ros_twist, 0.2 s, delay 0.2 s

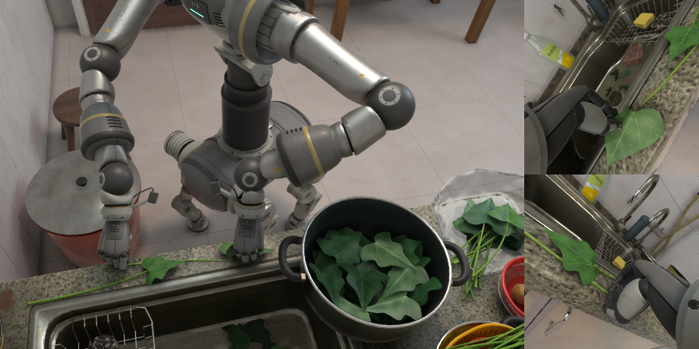R 672 259 -1, 15 16 -98, 67 71 22, 0, tips 14 31 90, 16 43 93, 6 38 53, -8 35 47, -18 35 43. L 473 435 36, -11 -2 -99, -77 -63 10, 0, tips 14 -32 106, 19 -42 106, 4 -41 107, -11 -39 103, -23 -39 92. Camera 867 809 951, -49 -42 -76, -69 72 5

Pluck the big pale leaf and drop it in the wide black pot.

right_twist: {linear: {x: 0.000, y: 0.000, z: 0.000}, angular: {x: 0.00, y: 0.00, z: 0.00}}
right_gripper: {position: 0.000}
right_thumb: {thumb_x: 0.000, thumb_y: 0.000, thumb_z: 0.000}
right_index: {index_x: 0.000, index_y: 0.000, index_z: 0.000}
right_middle: {middle_x: 0.000, middle_y: 0.000, middle_z: 0.000}
right_ring: {ring_x: 0.000, ring_y: 0.000, ring_z: 0.000}
right_little: {little_x: 0.000, little_y: 0.000, little_z: 0.000}
left_twist: {linear: {x: -0.010, y: -0.021, z: 0.117}, angular: {x: 0.00, y: 0.00, z: 0.00}}
left_gripper: {position: 0.000}
left_thumb: {thumb_x: 0.000, thumb_y: 0.000, thumb_z: 0.000}
left_index: {index_x: 0.000, index_y: 0.000, index_z: 0.000}
left_middle: {middle_x: 0.000, middle_y: 0.000, middle_z: 0.000}
left_ring: {ring_x: 0.000, ring_y: 0.000, ring_z: 0.000}
left_little: {little_x: 0.000, little_y: 0.000, little_z: 0.000}
